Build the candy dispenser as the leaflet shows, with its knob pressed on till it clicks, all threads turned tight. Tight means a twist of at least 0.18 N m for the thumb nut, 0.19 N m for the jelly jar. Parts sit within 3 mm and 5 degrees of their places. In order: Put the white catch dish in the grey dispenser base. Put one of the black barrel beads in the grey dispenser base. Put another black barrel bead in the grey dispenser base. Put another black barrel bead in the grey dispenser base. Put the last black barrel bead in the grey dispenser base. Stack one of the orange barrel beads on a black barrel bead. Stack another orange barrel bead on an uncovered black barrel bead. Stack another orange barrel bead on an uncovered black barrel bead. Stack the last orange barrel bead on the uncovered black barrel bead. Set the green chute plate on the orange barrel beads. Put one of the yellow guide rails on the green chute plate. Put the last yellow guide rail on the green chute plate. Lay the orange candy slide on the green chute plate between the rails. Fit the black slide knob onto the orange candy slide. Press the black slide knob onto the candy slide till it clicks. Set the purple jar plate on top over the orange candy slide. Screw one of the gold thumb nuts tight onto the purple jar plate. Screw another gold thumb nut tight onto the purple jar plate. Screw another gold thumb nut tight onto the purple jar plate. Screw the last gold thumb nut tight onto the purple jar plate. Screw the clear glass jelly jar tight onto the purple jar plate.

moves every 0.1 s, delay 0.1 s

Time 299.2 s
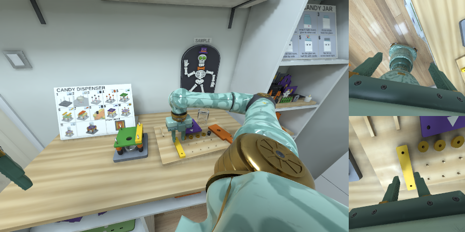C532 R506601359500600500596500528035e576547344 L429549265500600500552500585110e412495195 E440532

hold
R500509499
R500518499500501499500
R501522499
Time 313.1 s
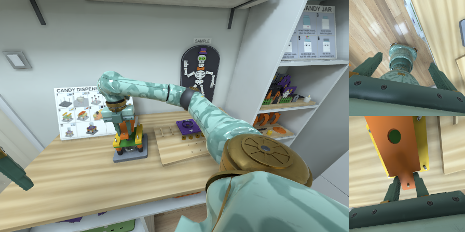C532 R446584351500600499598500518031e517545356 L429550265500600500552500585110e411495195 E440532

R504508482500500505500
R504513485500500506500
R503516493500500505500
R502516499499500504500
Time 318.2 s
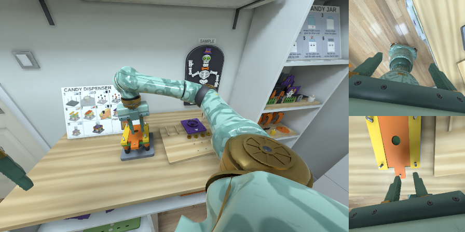C532 R469582354499600501590500544029e539544357 L429550265500600500552500585110e411496195 E440532

R553510519500480500500
R554510519499480500500
R553510519500481500500
R553510519500481500500
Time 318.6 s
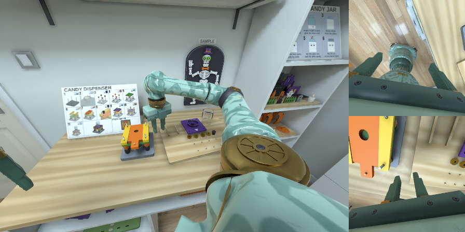C532 R489585360499600500577501564029e562543351 L429550265500600500552500585110e411496195 E440532

R553509519500480500500
R553509519500480500500
R553510519501480500500
R552510519501480500500e532496475
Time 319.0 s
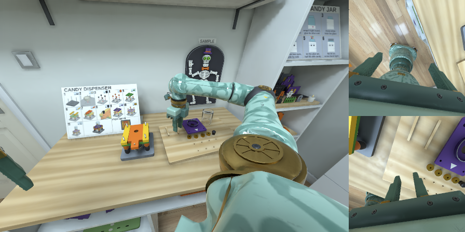C532 R511590368499600500556501583029e580539341 L429550265500600500552500585110e411496195 E440532

R552509520501480500500e529500475
R552509519500481500500e524502477
R554510520500481499500e523505477
R553510520501480500500
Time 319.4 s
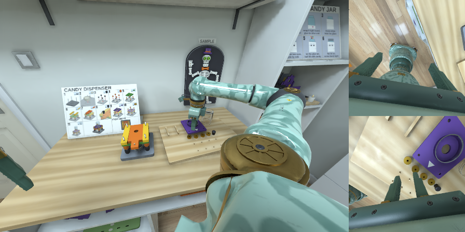C532 R533594376499600499531501595029e591539331 L429550265500600500552500585110e411495195 E440532

R553509519501480500500
R551509518501481499500
R543507516501484499500e508510489
R533506512501487500500
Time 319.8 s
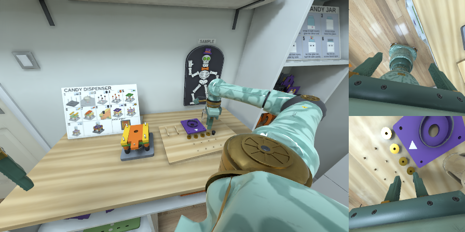C532 R554599383500600500504501600029e596543324 L429550265500600500552500585110e411496195 E440532

R518503507
hold
R500499500500499499500
hold
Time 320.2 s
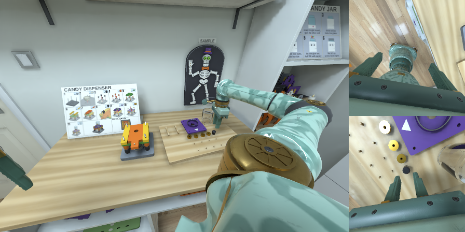C532 R561599385499600500496500600029e597544323 L429549265500600500552500585110e411495195 E440532

hold
R499508499500501499500
R499518499500502499500
R499523499500502499500
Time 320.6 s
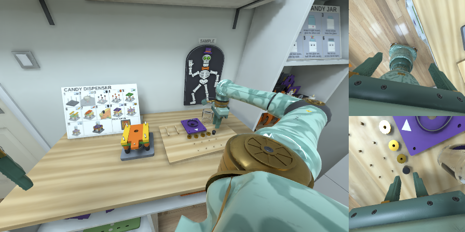C532 R561602385501600499496501600029e596544324 L429550265500600500552500585110e411495195 E440532

R499523499500501499500
R499518499e499508501
R500513500
R500507500
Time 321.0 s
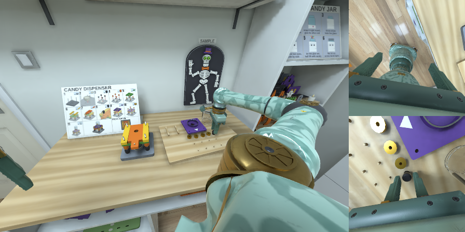C532 R560610385502600499497501600029e596547324 L429550265500600500552500585110e411495195 E440532

hold
hold
hold
R501499500500500500484
hold
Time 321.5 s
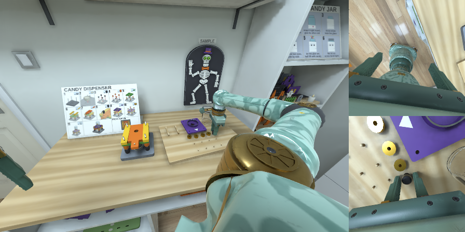C532 R560612385502600499497501600029e596547324 L429550265500600500552500585110e411495195 E440532

hold
hold
R500492499
R500477499500500500492
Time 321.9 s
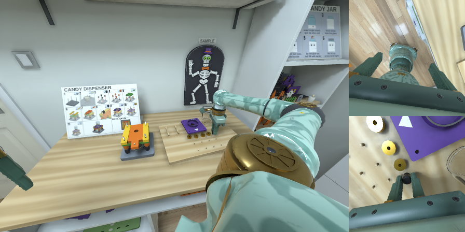C532 R560611385502600499497501600021e596547324 L429550265500600500552500585110e411495195 E440532

R495464498
R486456494e499487502
R473461489500499500500e495489507
R460474485499498500500e491492512
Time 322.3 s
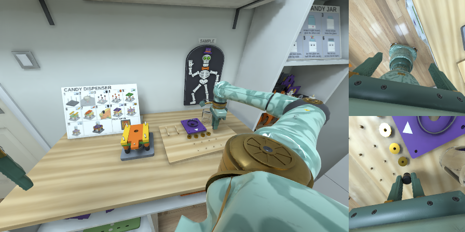C532 R557597384502600500497500600021e596542325 L429550265500600500552500585110e411496195 E440532

R451487482499498500500
R448491481499498500500
R449493481500498501500
R448493480500498501500
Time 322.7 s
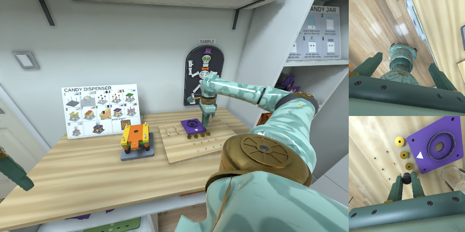C532 R537591377502600500494501600021e589539332 L429550265500600500552500585110e411496195 E440532

R448493480500498501500
R448492480499497500500
R448492481
R449493481500498501500
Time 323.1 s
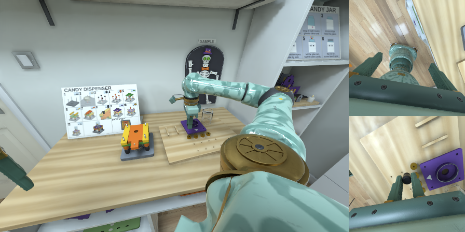C532 R515588370502600500491501600021e577540343 L429550265500600500552500585110e411496195 E440532

R449493481500498501500
R449492481500498501500
R449492481500498500500
R449493481500498500500
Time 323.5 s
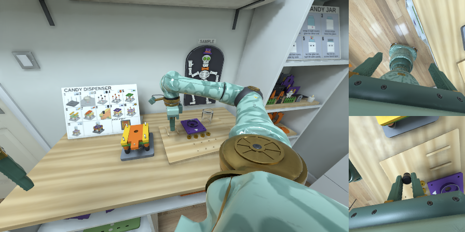C532 R493585362501600500488500599021e560544352 L429550265500600500552500585110e411496195 E440532

R449492481500498501500e449503514
R449492481500498501500
R449492481501498501500
R449493481501498501500
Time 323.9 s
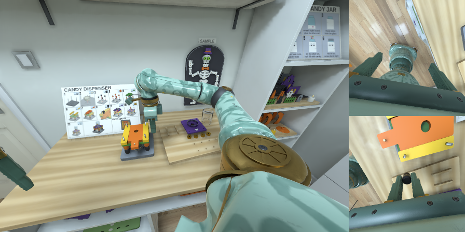C532 R471582355501600500485500599021e538544357 L429550265500600500552500585110e411495195 E440532

R456498484500498501500
R469506488
R483510493500499501500
R494506497
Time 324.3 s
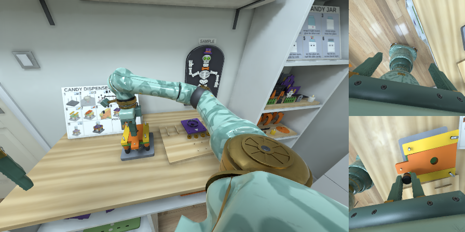C532 R455582349501600500483500599021e524545357 L429550265500600500552500585110e412495195 E440532

R499501499
hold
hold
R505507494501500499500
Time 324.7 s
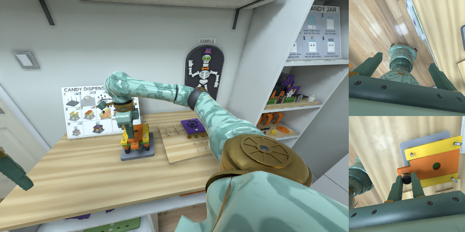C532 R454583349500600500483500599021e524545357 L429550265500600500552500585110e411495195 E440532

R508514489
R507515490501500500500
R503512495
R501509499
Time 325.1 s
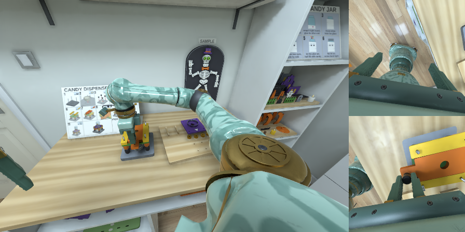C532 R456589345500600502483498598021e525548357 L429550265500600500552500585110e411495195 E440532

R500507500
R500504500
R501501499500500500520
hold
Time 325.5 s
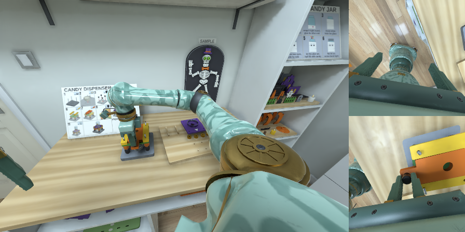C532 R456591345500600502483498598035e526549357 L429550265500600500552500585110e411495195 E440532

R500500500
hold
R500498500500500500540
R500489503499500500540
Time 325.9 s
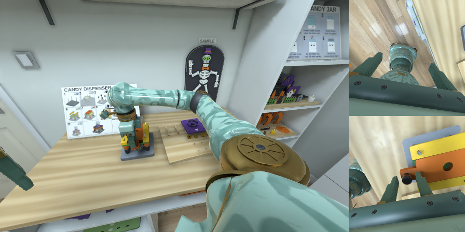C532 R456590346501600501483499599081e526549357 L429550265500600500552500585110e411495195 E440532

R499481507497500499540
R497487518493500499500
R495500527489500498500
R495507529488500498500
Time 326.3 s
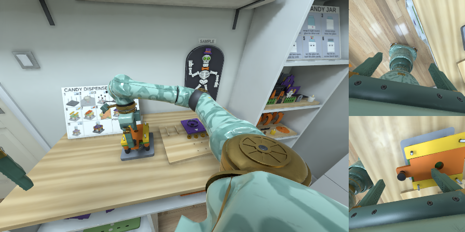C532 R455587354503599489483511598110e524547357 L429550265500600500552500585110e411495195 E440532

R495507524490500499500
R497503513495500500500
hold
hold
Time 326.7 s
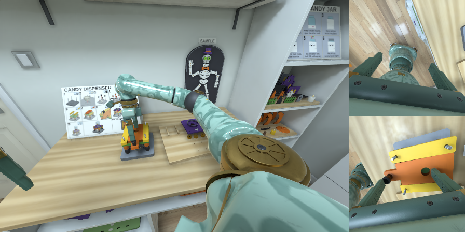C532 R454589359503598482483518597110e522548356 L429550265500600500552500585110e411495195 E440532

hold
R501503500500500500500
R501506500
R501507500
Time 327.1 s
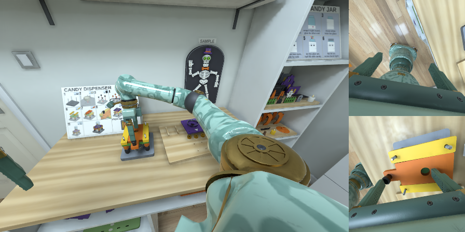C532 R454590359503598482483518597110e522549356 L429550265500600500552500585110e411495195 E440532

R501507500501500500500
R501509500503500500500
R501511500
R501514501503500500500
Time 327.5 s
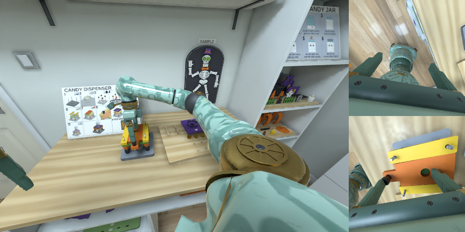C532 R454590359503599483483517597110e522550357 L429550266500600501552500585110e411496195 E440532

R501517501
R501517501503500499500
R501516501
R501513501502500499500
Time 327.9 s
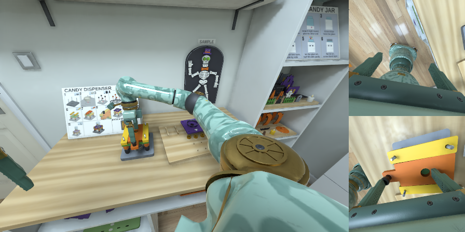C531 R454591359503599484482516597110e522550357 L429550266500600501552499585110e411496196 E440532

R501509501500500499500
R501505501500500499500
R501501501500500499500
R501496500
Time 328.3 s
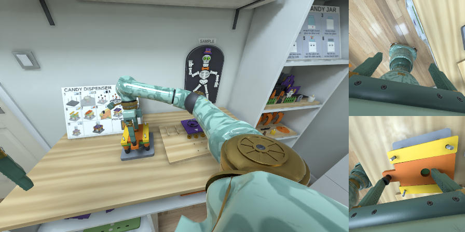C532 R454590359504598482483518597110e522549356 L429550265500600500552500585110e411495195 E440532

R501492500
R500492499
hold
R500499500500500500500
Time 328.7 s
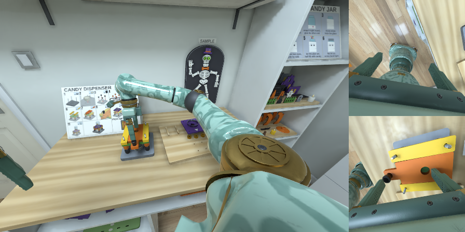C532 R454588359504598483483518597110e522548356 L429550265500600500552500585110e411495195 E440532

hold
R501498500500500500471
R506487502
R513477507
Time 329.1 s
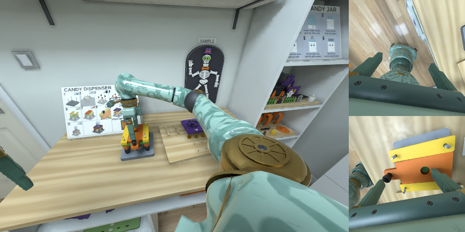C532 R455586359504598482483518597082e522547356 L429550265500600500552500585110e411495195 E440532

R527481516502499501500
R539495523503498501500
R546504528503499501500
R547508529503499500500
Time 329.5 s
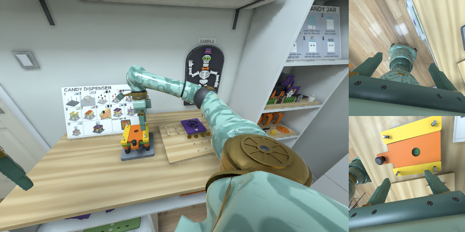C532 R469582368503599486481515597081e535545357 L429550265500600500552500585110e411495195 E440532

R548509529503499500500
R547510528503498501500
R547510529503498501500
R547509529503499501500
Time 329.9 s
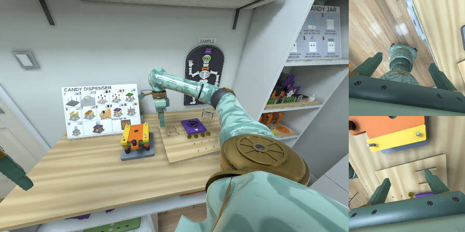C532 R489587379502599490478510597081e552545355 L429550265500600500552500585110e411495195 E440532

R547509529504499501500
R547509529504499500500
R547509529504499500500
R547509529503499501500
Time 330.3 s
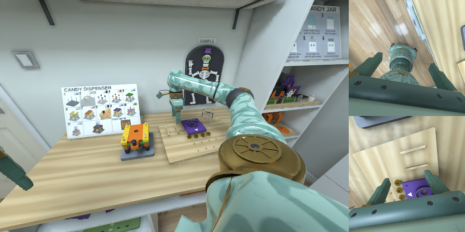C532 R509590391502600495477506597081e564543350 L429550265500600500552500585110e411495195 E440532

R547509528503498501500
R546508527504498501500
R538507523
R529505518503499500500
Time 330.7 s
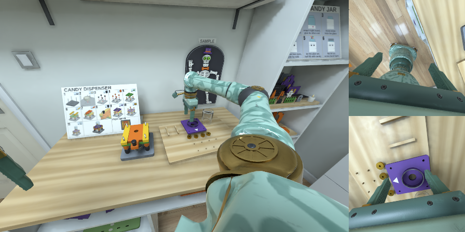C532 R529594403500600498475502597081e572541347 L429550265500600500552500585110e411495195 E440532

R515503509
R506501503501500500500
hold
hold
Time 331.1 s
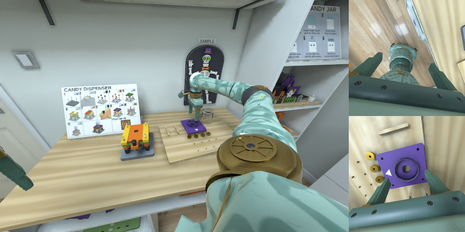C532 R531595405500600500474500597081e573540346 L429550265500600500552500585110e411495195 E440532

R500509499
R500519498501500500500
R500525498502499500500
R501525499
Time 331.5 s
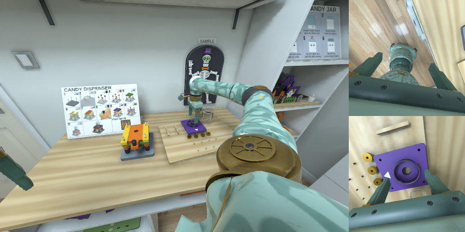C532 R531602404501600501474499597081e573541346 L429550265500600500552500585110e411495195 E440532

R501520499
R500515499
R500508499
R500502500
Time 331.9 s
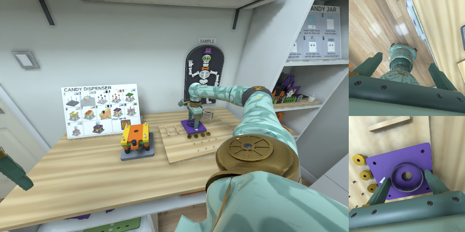C532 R531608404501600501473499596081e573541346 L429550265500600500552500585110e411495195 E440532

hold
R500499500500500501481
hold
hold
hold
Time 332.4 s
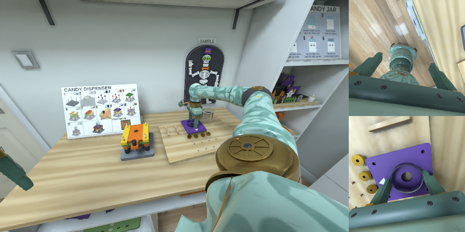C532 R531608404500600501473499596071e573541346 L429550265500600500552500585110e411495195 E440532

R500497499
R500484499
R496469498
R485461492
R471463486500501499500
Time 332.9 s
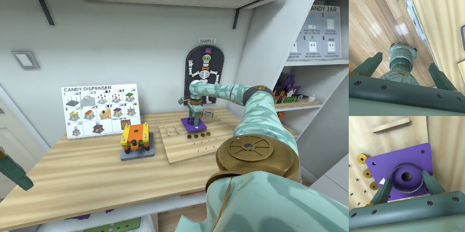C532 R530600404500600502474498596071e573540345 L429550265500600500552500585110e411495195 E440532

R458472481
R452482479499501500500
R449486476499501500500
R450487476499502500500
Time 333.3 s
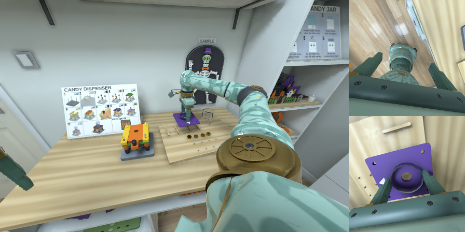C532 R513590396500600502475498597071e566543350 L429550265500600500552500585110e411495195 E440532

R449487476
R450487477499502500500e466505512
R449487476e462503511
R450486477
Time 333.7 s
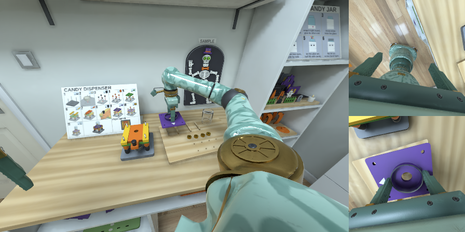C532 R489584386500600501478499598071e552545355 L429550265500600500552500585110e411495195 E440532

R450488476500501500500
R450487476500502500500
R450487477499502500500
R450487477499502501500
